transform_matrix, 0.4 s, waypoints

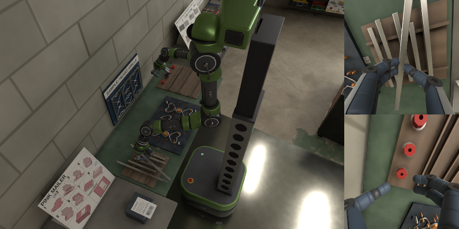R 571 -291 874, -6 -2 -100, -92 -39 6, 42, tips 0 -30 129, 12 29 131, -12 29 131. L 349 386 875, -3 -6 -100, 33 94 -7, 5, tips 0 11 144, 12 -11 147, -12 -11 146. Base. Camera -174 1029 2211, 29 -58 -76, -91 -42 -4
right matrix: 0.386 -0.921 -0.058 0.571 -0.923 -0.385 -0.024 -0.291 0.000 0.063 -0.998 0.874; gripper: 0.042; thumb: 0.000 -0.030 0.129; index: 0.012 0.029 0.131; middle: -0.012 0.029 0.131
left matrix: -0.943 0.331 -0.035 0.349 0.333 0.941 -0.062 0.386 0.012 -0.070 -0.997 0.875; gripper: 0.005; thumb: 0.000 0.011 0.144; index: 0.012 -0.011 0.147; middle: -0.012 -0.011 0.146
base: 0.000 0.000 0.000

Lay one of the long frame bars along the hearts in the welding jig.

right matrix: 0.386 -0.921 -0.058 0.571 -0.923 -0.385 -0.024 -0.291 -0.001 0.062 -0.998 0.874
left matrix: -0.669 0.740 -0.071 0.302 0.743 0.668 -0.031 0.230 0.024 -0.073 -0.997 0.874; gripper: 0.000; thumb: 0.000 -0.014 0.130; index: 0.012 0.010 0.136; middle: -0.012 0.010 0.136
